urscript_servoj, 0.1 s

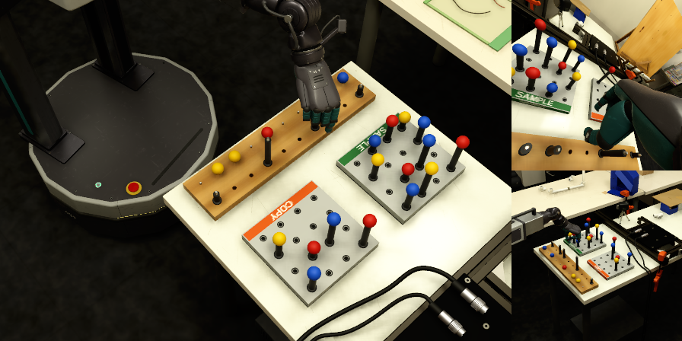R joints -1 86 105 -25 -56 44, 734 -44 143, 1 0 -100, 82 -57 1, 21, tips 15 20 122, 15 75 123, 7 36 87, -8 31 78, -18 32 70. Torso joints 628. Base. Camera 1087 -784 1239, -31 43 -85, 82 57 -1
servoj([-0.0108, 1.4931, 0.105, -0.4328, -0.9818, 0.7655])
rq_move(198)
set_thumb([0.015, 0.020, 0.122])
set_index([0.015, 0.075, 0.123])
set_middle([0.007, 0.036, 0.087])
set_ring([-0.008, 0.031, 0.078])
set_little([-0.018, 0.032, 0.070])
set_torso([0.628])
set_base([0.000, 0.000, 0.0000])

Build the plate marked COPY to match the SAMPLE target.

servoj([-0.0844, 1.4636, 0.079, -0.4712, -0.9913, 0.8548])
rq_move(199)
set_thumb([0.015, 0.019, 0.122])
